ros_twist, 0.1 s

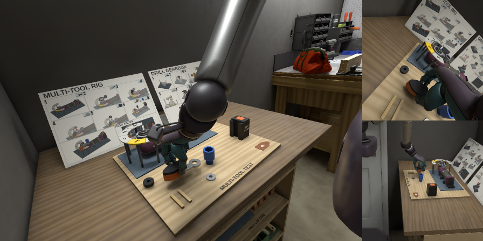R 468 149 63, 0 0 -100, 99 11 0, 26, tips 16 26 124, 23 67 125, 6 66 125, -10 40 60, -21 40 54. Base. Camera 106 313 373, 81 -44 -40, -52 -85 -12

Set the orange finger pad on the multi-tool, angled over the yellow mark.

twist: {linear: {x: 0.133, y: 0.056, z: 0.176}, angular: {x: 0.01, y: 0.00, z: 0.84}}
gripper: {position: 0.011}
thumb: {thumb_x: 0.000, thumb_y: 0.000, thumb_z: 0.000}
index: {index_x: 0.000, index_y: 0.000, index_z: 0.000}
middle: {middle_x: 0.000, middle_y: 0.000, middle_z: 0.000}
ring: {ring_x: 0.000, ring_y: 0.000, ring_z: 0.000}
little: {little_x: -0.002, little_y: 0.006, little_z: -0.011}
cmd_vel: {linear: {x: 0.000, y: 0.000}, angular: {z: 0.00}}
